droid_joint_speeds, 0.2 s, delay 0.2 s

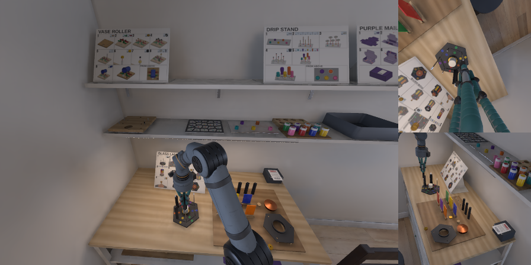R joints -17 -21 33 101 -14 53 103, 509 280 222, 0 1 -100, -98 -19 0, 12. Torso joints 855. Base. Camera 31 174 918, 88 5 -47, 5 -100 0

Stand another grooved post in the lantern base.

[0.01, -0.01, 0.21, 0.10, 0.11, -0.37, 0.11, 0.95, 0.000, 0.000, 0.000, 0.00]
